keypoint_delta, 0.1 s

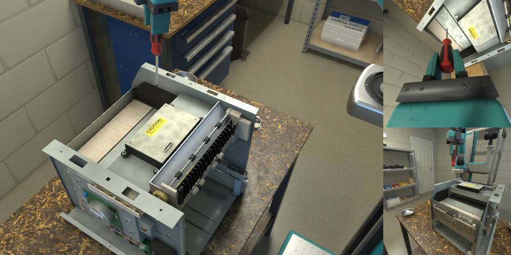R -75 408 680, -8 100 2, 43 5 -90, 27. Camera 941, 0 73 68, 100 0 0

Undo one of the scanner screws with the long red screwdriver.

R509509478525502488508498502
